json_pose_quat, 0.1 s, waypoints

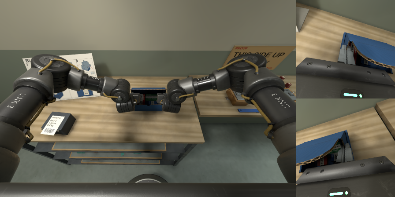R 611 -104 128, 79 0 -61, -2 -100 -3, 2. L 611 103 130, 79 0 -61, 2 -100 2, 2. Base. Head 0 52. Camera 125 0 712, 62 0 -79, 0 -100 0
{"right": {"position": [0.611, -0.104, 0.128], "rotation": [0.009, -0.898, 0.018, -0.440], "gripper": 0.002}, "left": {"position": [0.611, 0.103, 0.130], "rotation": [0.004, 0.898, 0.013, 0.440], "gripper": 0.002}, "base": [0.000, 0.000, 0.000], "head": [0.001, 0.907]}

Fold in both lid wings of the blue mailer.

{"right": {"position": [0.609, -0.104, 0.123], "rotation": [0.010, -0.892, 0.019, -0.452], "gripper": 0.000}, "left": {"position": [0.608, 0.104, 0.126], "rotation": [0.008, 0.892, 0.017, 0.453], "gripper": 0.000}, "head": [-0.005, 0.906]}
